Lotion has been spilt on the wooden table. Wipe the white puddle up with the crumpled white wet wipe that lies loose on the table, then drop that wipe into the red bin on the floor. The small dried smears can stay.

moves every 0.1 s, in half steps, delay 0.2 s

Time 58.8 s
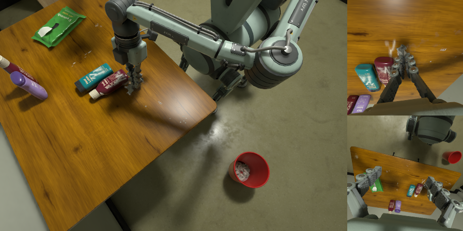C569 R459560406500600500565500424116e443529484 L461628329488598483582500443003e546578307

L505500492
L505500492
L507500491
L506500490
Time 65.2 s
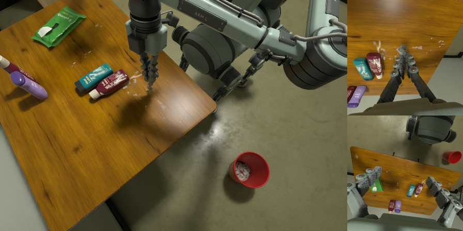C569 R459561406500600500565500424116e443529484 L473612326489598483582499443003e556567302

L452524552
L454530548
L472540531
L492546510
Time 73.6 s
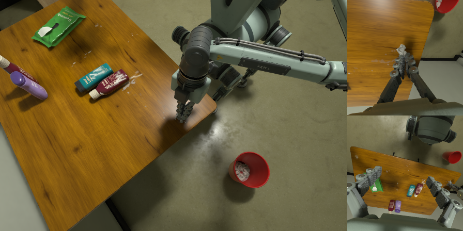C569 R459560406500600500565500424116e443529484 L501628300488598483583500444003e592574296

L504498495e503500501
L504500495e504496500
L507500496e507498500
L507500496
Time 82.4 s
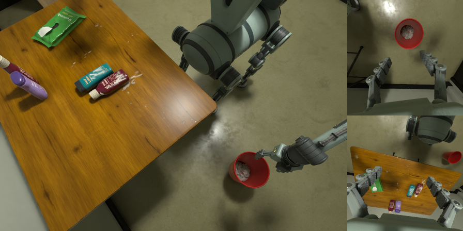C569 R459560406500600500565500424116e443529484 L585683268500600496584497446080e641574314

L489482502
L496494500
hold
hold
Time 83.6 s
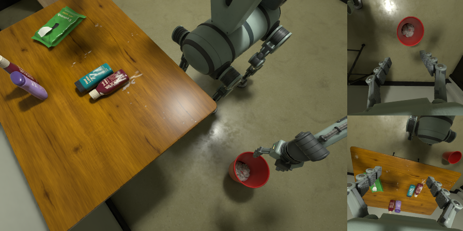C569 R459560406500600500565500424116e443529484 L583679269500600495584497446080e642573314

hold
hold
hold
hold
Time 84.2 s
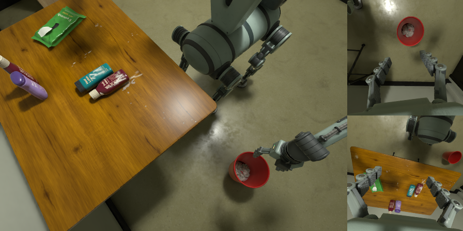C569 R459560406500600500565500424116e443529484 L583679269500600495584497446080e642573314

done
